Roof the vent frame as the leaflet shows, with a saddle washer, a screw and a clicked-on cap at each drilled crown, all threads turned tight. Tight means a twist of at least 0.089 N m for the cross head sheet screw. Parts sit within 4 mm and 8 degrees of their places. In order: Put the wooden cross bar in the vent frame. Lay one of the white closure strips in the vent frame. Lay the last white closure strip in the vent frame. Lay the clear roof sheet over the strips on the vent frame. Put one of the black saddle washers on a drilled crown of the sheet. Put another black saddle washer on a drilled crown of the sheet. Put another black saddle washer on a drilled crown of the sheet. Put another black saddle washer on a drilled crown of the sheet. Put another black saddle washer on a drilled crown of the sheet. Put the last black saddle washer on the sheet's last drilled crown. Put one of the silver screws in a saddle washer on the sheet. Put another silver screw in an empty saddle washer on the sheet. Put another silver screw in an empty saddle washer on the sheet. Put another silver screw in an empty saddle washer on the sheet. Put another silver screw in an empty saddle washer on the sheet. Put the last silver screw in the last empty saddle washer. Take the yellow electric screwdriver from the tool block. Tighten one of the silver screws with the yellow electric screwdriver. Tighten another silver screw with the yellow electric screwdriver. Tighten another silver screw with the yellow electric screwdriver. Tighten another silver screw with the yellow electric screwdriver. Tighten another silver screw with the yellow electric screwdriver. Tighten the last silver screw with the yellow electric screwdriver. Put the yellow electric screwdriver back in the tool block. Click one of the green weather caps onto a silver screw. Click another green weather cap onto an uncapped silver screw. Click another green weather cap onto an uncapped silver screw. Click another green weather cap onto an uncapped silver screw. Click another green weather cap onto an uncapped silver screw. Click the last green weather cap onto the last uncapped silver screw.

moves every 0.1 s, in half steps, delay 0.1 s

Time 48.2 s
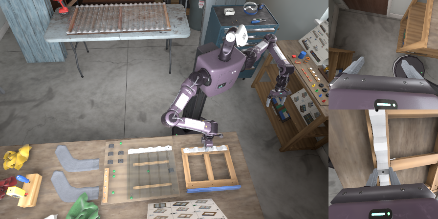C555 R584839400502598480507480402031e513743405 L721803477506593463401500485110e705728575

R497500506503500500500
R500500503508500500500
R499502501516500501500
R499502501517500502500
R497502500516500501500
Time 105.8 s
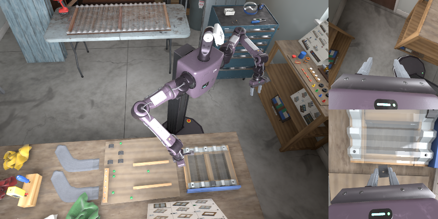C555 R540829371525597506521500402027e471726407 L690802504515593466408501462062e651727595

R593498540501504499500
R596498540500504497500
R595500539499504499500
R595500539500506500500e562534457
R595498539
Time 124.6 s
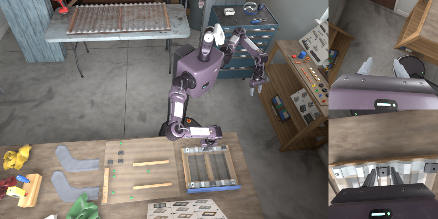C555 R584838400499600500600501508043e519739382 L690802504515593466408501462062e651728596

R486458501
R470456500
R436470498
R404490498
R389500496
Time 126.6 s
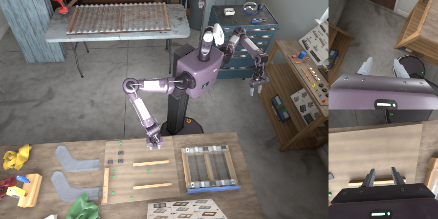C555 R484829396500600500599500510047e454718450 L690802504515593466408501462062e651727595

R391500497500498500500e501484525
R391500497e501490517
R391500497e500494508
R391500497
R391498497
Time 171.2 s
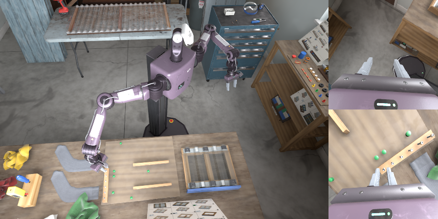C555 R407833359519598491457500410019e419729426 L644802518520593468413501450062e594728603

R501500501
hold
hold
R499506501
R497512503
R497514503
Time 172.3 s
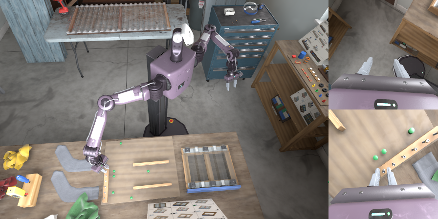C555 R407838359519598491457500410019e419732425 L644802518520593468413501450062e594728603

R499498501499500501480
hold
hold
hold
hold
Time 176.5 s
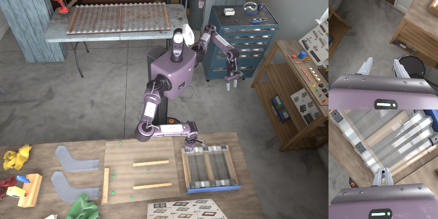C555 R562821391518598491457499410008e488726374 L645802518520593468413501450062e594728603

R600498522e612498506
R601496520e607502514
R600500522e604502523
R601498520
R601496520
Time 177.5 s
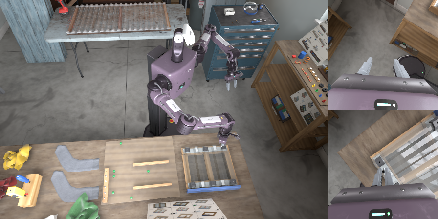C555 R614821402518598491457499410008e535728389 L645802518520593468413501450062e594728603

R510504501
hold
hold
R497498500
hold
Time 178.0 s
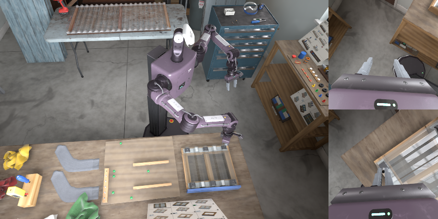C555 R619822403519598491458499409008e538729391 L645802518520593468413501450062e593728603

hold
R496498499
R494498497
hold
hold
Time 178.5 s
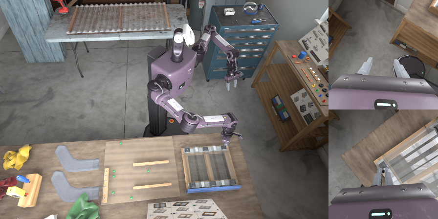C555 R619822403519598491457499409008e538729391 L645802518520593468413501450062e593728603

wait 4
R497506500501500499500e507498504
R499514499503500500500
R499514499
R499512499503500500500
R497510500
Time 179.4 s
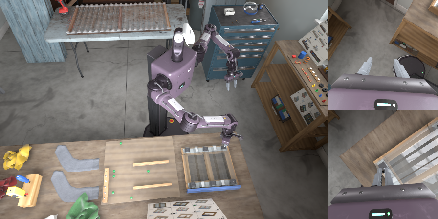C555 R619825403518598492457501410008e539730392 L645802518520593468413501450062e594727603

R497508500
R497508500
R497506500
R497504500
hold
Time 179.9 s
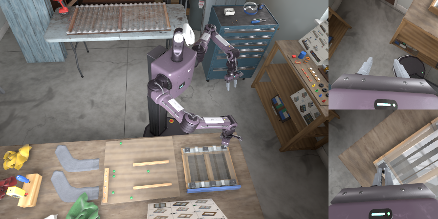C555 R619827403518598493458501409008e539731392 L645802518520593468413501450062e594727603

hold
hold
R497500500
R497504500
R496508502
R496508502
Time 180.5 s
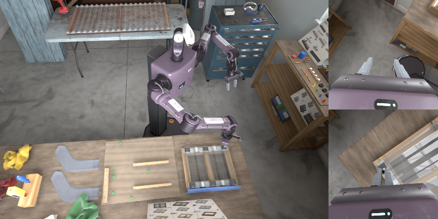C555 R619828403519598493457501410008e539732392 L645802518520593468413501450062e594727603

hold
hold
R497500500
R496492502
R496482502
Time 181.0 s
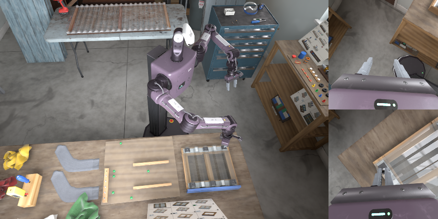C555 R619828403518598493458501409008e539732392 L645802518520593468413501450062e594727603

R496474499
R494474500
R496478502
R497486500
hold
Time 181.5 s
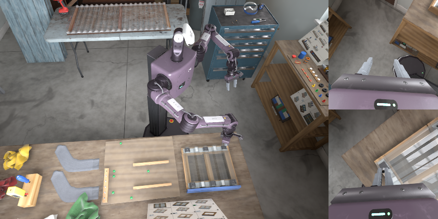C555 R619822403519598493458501409008e538729391 L645802518520593468413501450062e594727603

hold
hold
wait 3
R497506497
R497512497
R497514500
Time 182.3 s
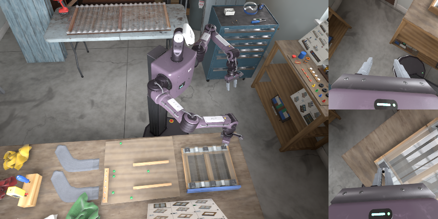C555 R619823402518598493458501409008e538730391 L645802518520593468413501450062e594727603

R497512500
R497510500
R497508500
R497508500
R497508500
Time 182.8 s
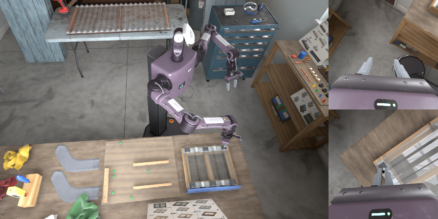C555 R619826403518598493458501409008e538731392 L645802518520593468413501450062e594727603

hold
hold
hold
R497500500
R496504502
R496506502
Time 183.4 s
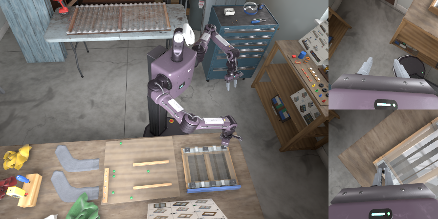C555 R619828403518598493457501409008e539732392 L645802518520593468413501450062e594727603

R497506500
R497504500
hold
hold
hold
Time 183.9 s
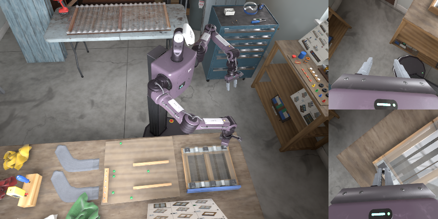C555 R619829403518598493458501409008e539733392 L645802518520593468413501450062e594727603

R497506500
R497512500
R497516500
R497516500
R496514499
R496510499
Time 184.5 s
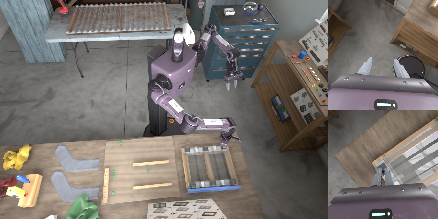C555 R619833403518598493458501409008e539735393 L645802518520593468413501450062e594727603

Re503500503
hold
hold
hold
R497502500500500500510
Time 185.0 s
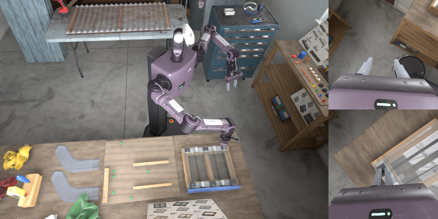C555 R619834403519598493458501409008e539735393 L645802518520593468413501450062e594728603

hold
hold
hold
hold
hold
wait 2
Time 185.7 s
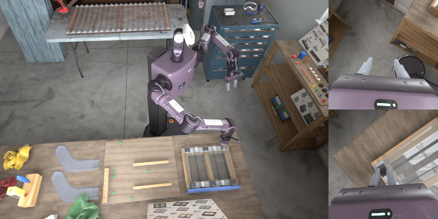C555 R619834403518598493458501409018e540735393 L645802518520593468413501450062e594728603

hold
R497486500
R493472499500500500503
R469466493
R439470487
R414480478e432480453
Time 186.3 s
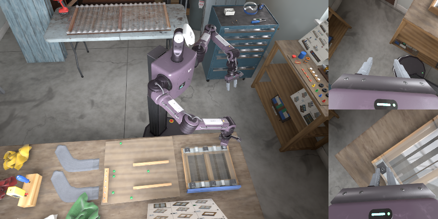C555 R616830402518598493458501409018e537733390 L645802518519593468413501450062e594728603

R399494474e419486452
R391500473e412490457
R391500473500500500500e407492462
R394498476e404492468
R393500474e403494475
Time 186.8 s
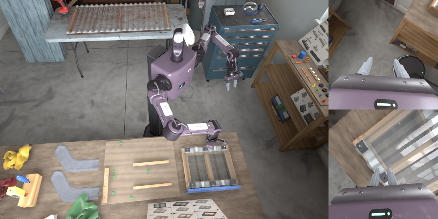C555 R590827395519598492457501410021e513729377 L645802518520593468413501450062e594728603

R393500474e399494485
R393500474e395498493
R391500473e390500501
R391500473e389498511
R394500473
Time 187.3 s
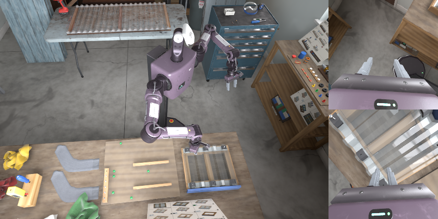C555 R561827388519598492458501409021e483727374 L645802518520593468413501450062e594727603

R393500474
R393500474
R394500476
R394500476
R393500474
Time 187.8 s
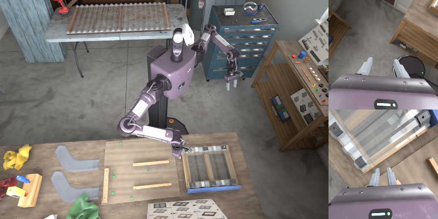C555 R532827381519598492458501409021e450729385 L645802518520593468413501450062e594727603

R393500474
R393500474e423514586
R396500474e435514584
R396500474497500500500
R393500474
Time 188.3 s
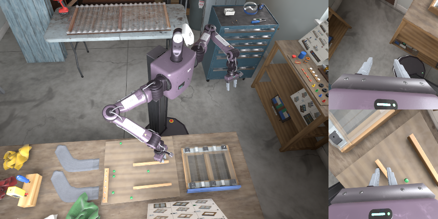C555 R500827373519598492458501409021e424732413 L645802518520593468413501450062e594728603

R394498476
R396498474e478494553
R394500473e483500547
R394500476
R394500476
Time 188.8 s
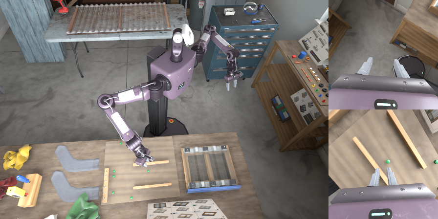C555 R474827366519598491458500409021e419731426 L645802518520593468413501450062e594728603

R393500474
R394498476e496494513
R394498476
R396498474
R394500476
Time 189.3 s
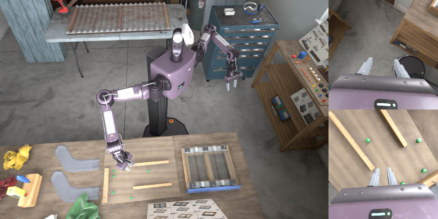C555 R442827358519598491458500409021e418727430 L645802518520593468413501450062e594728603

R394500476
R396500474
R400500475
R417510480499502501500
R437522485
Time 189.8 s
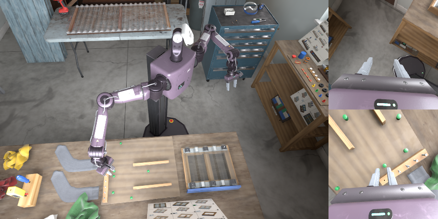C555 R416828351519598492458501409021e420726422 L644802518520593468413501450062e594728603

R464526491
R486524498
R497514503
R500504503
hold
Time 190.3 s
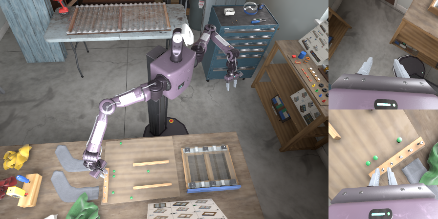C555 R407834349519598491457500410021e423729416 L644802518520593468413501450062e594728603

hold
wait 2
R502498504
hold
R502498504
hold
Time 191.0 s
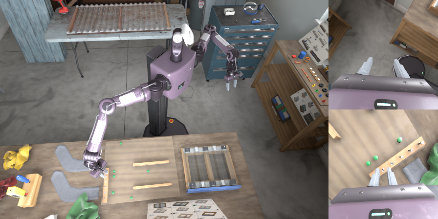C555 R407834349519598491457500410021e423729416 L644802518520593468413501450062e594728603

hold
hold
R500504503e499512501
R500510503e500516500
R500514503e501508496
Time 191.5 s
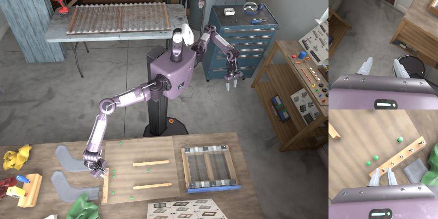C555 R408835350519598491457500410021e422730417 L645802518520593468413501450062e594728603

R500514503
R500514503
R500510503
R499504501
hold
